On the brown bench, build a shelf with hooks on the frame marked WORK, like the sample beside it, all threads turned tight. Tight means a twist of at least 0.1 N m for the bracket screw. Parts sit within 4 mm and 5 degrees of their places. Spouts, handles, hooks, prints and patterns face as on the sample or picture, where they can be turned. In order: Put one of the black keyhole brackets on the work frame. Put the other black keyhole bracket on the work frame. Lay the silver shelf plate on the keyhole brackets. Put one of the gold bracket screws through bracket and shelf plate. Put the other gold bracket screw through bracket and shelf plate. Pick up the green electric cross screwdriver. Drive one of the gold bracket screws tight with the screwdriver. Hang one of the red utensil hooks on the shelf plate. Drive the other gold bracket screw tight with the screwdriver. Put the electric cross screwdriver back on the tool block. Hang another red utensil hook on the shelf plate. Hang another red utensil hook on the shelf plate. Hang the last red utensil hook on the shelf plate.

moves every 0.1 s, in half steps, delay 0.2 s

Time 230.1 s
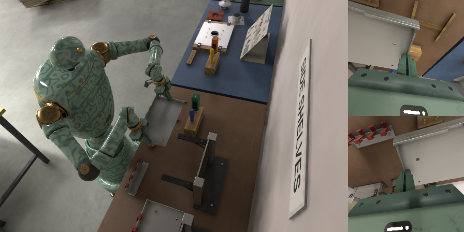C552 R446764409531594489534500594002e386734361 L473764479532594487534502594002e452722558

R510472400 L513470403
R516478401 L520478402
R521488401e473510486 L528488403
R528500403 L535496405
R532510408 L539508413
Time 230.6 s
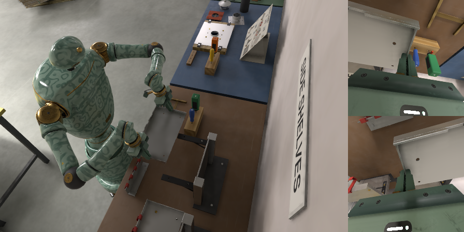C552 R450758382531594489534499594002e375733354 L477758453531594487534502594002e456718532

R534518419 L539516423
R531520435 L535518439
R521518451 L528516456
R513512468 L518512472
R504506483 L511504488
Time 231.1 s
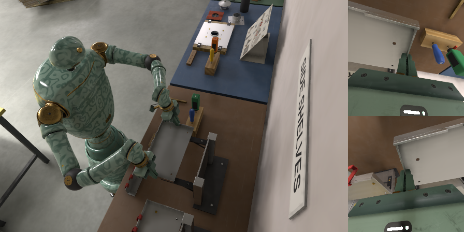C552 R459762363532594489534499594002e375737355 L485762433531594487534502594002e452720511

R500500494 L506498498
hold
hold
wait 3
R513500497 L516498497
R531500490 L529498488
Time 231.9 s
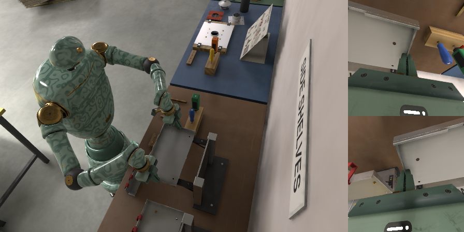C552 R460763360532594489534500594002e375738355 L486763431532594487534502594002e451721508

R548502483501498502500 L546498483
R558504482 L556498479502496496500
R557502484500498500500 L556496482502494496500
R549500487500498500500 L548496486
R532498494500498500500 L530496493
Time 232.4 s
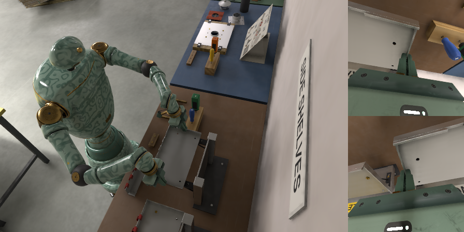C552 R471764356532594489534499594002e386736362 L496764426531594488534501594002e446719497

R513498500 L514496498
R503502503 L504498502499496496500
R498506504 L501502502
R498512504 L500508500
R498512504 L500510500
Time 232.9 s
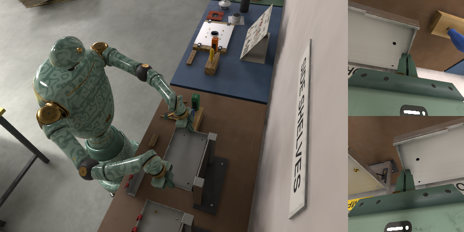C552 R477765354533594489533499594002e389735364 L501764425532594488533501595002e444718492

R498512504 L500510500
R500512503 L500510500
R497506503 L500504500
R498504504501498502500
hold
